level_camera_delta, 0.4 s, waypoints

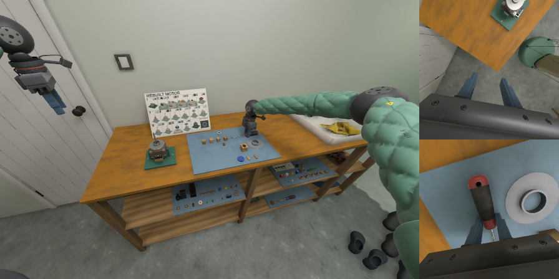R 263 587 785, 0 100 0, 23 0 -97, 28. L -537 228 464, 0 100 0, 58 0 -81, 50. Camera 1461, 0 63 78, 100 0 0

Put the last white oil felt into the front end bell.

R500493500500500500516 L500500500
